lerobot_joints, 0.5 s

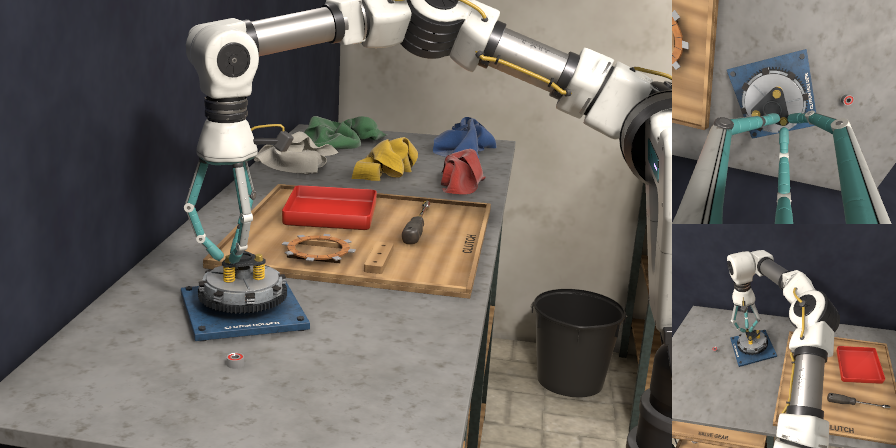R joints 121 6 -124 54 -53 82 143, 676 28 106, 0 0 -100, 27 96 0, 15, tips 0 -14 200, 12 7 199, -12 7 200. Torso joints 256. Base. Camera 274 1241 609, 18 -92 -34, -98 -20 2
{"j1.pos": 120.9, "j2.pos": 6.3, "j3.pos": -123.9, "j4.pos": 54.0, "j5.pos": -52.6, "j6.pos": 81.8, "j7.pos": 143.0, "grip.pos": 9, "thumb_x.pos": 0.0, "thumb_y.pos": -14.3, "thumb_z.pos": 199.8, "index_x.pos": 11.7, "index_y.pos": 6.8, "index_z.pos": 199.2, "middle_x.pos": -12.3, "middle_y.pos": 7.1, "middle_z.pos": 199.6, "t1.pos": 256.3, "forward.pos": 0.0, "left.pos": 0.0, "turn_left.pos": 0.0}

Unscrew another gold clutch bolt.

{"j1.pos": 119.8, "j2.pos": 6.7, "j3.pos": -121.8, "j4.pos": 53.8, "j5.pos": -54.8, "j6.pos": 82.3, "j7.pos": 125.9, "grip.pos": 0, "thumb_x.pos": 0.0, "thumb_y.pos": -8.1, "thumb_z.pos": 199.0, "index_x.pos": 5.3, "index_y.pos": 3.5, "index_z.pos": 199.3, "middle_x.pos": -7.0, "middle_y.pos": 4.0, "middle_z.pos": 199.4, "t1.pos": 256.2, "forward.pos": 0.0, "left.pos": 0.0, "turn_left.pos": 0.0}
